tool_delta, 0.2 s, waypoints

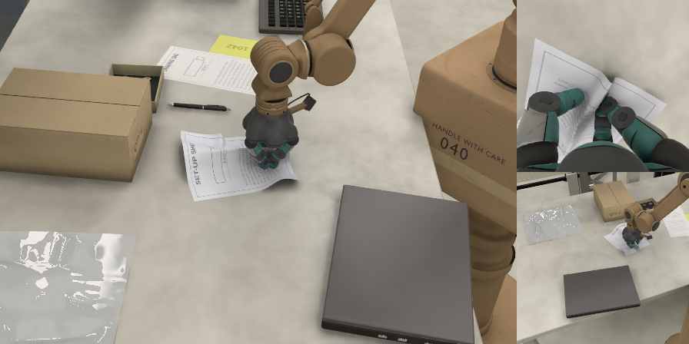R 56 891 1157, 0 100 1, 17 1 -99, 18, tips 0 -38 118, 8 5 119, -8 5 119. Camera 910, 3 62 78, 100 -4 0

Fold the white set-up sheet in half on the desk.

R500501504499500500501t500500500i502501501m497502502
